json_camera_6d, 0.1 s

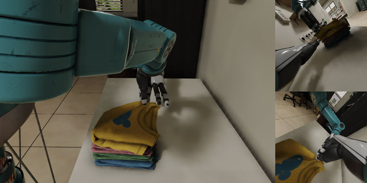R 20 20 596, 0 88 47, 1 -47 88, 0, tips 15 39 126, 21 50 125, 5 49 126. L 66 49 758, -1 99 11, -16 -11 98, 29, tips 55 -104 74, 27 -143 97, 4 -154 101. Base. Camera 1152, 0 -90 -44
{"right": {"position": [0.020, 0.020, 0.596], "rotation": [-1.000, -0.007, 0.007, 0.010, -0.472, 0.881], "gripper": 0.000, "thumb": [0.015, 0.039, 0.126], "index": [0.021, 0.050, 0.125], "middle": [0.005, 0.049, 0.126]}, "left": {"position": [0.066, 0.049, 0.758], "rotation": [-0.986, 0.006, -0.165, -0.165, -0.113, 0.980], "gripper": 0.029, "thumb": [0.055, -0.104, 0.074], "index": [0.027, -0.143, 0.097], "middle": [0.004, -0.154, 0.101]}, "base": [0.000, 0.000, 0.000]}

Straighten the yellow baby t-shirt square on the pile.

{"right": {"position": [0.021, 0.025, 0.598], "rotation": [-1.000, -0.011, 0.015, 0.018, -0.472, 0.881], "gripper": 0.000, "thumb": [0.016, 0.057, 0.120], "index": [0.020, 0.040, 0.122], "middle": [0.005, 0.044, 0.123]}, "left": {"position": [0.066, 0.049, 0.758], "rotation": [-0.986, 0.006, -0.165, -0.164, -0.113, 0.980], "gripper": 0.030, "thumb": [0.056, -0.104, 0.074], "index": [0.027, -0.143, 0.096], "middle": [0.004, -0.154, 0.101]}, "base": [0.000, 0.000, 0.000]}
